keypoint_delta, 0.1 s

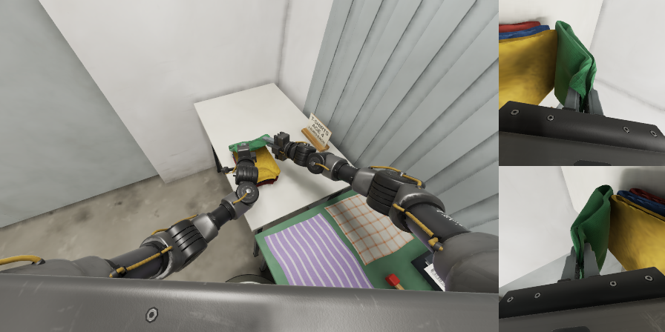R 74 632 603, -66 32 68, 12 94 -32, 8. L -23 633 564, -6 33 94, -13 -94 32, 9. Base. Head 2 54. Camera 790, 0 81 59, 100 0 0

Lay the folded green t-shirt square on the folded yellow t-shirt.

R503505491501506498500498500 L504505492500506497499498500 E499500
